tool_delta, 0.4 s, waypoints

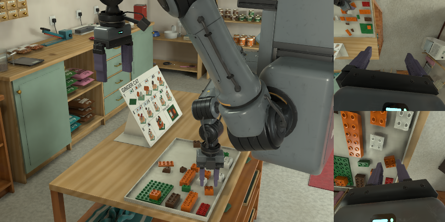R 156 779 1211, 0 100 0, 100 0 -4, 38. L -136 298 991, 0 100 0, -53 0 -85, 94. Base. Camera 831, 0 38 92, 100 0 0

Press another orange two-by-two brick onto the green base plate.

R499499513 L500500500 B500500500
